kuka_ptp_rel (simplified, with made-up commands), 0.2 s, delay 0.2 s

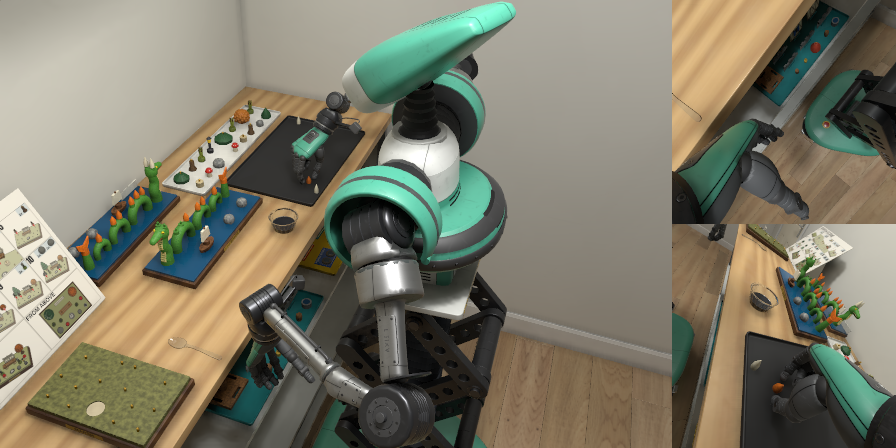R joints 30 89 -51 105 123 -41 -67, 401 -348 20, 3 5 -100, 52 85 6, 14, tips 15 26 125, 15 67 125, 7 44 74, -10 40 66, -22 39 59. L joints -34 45 9 140 45 -94 13, 180 268 -28, -61 10 -79, -74 26 61, 96, tips 15 12 123, 21 -106 124, 4 -106 125, -13 -107 122, -28 -104 102. Torso joints 292. Base. Camera -190 1032 1035, 27 -74 -62, -94 -35 1

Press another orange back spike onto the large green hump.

R: PTP_REL {A1 0.20, A2 -0.43, A3 0.17, A4 -0.31, A5 -0.51, A6 -0.73, A7 0.73}
R: GRIP(3.5)
R: SET_thumb({thumb_x 0.0, thumb_y 2.0, thumb_z -0.8})
R: SET_index({index_x 0.1, index_y -2.8, index_z 0.1})
